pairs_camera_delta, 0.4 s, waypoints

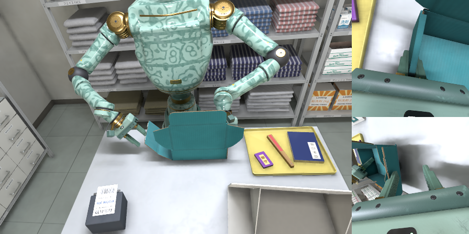R -149 101 1036, 71 63 30, -70 61 37, 55. L 216 121 1036, 7 98 19, -99 5 10, 9. Base. Camera 827, -11 -74 -66

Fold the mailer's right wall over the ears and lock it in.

R: position x=+37 y=-20 z=-24 rotation rx=-2.1 ry=-2.2 rz=+5.2 grip=+1 | L: position x=+0 y=+1 z=+1 rotation rx=-0.2 ry=+0.5 rz=-0.8 grip=-9 | base forward=+0 left=+0 turn_left=+0.0
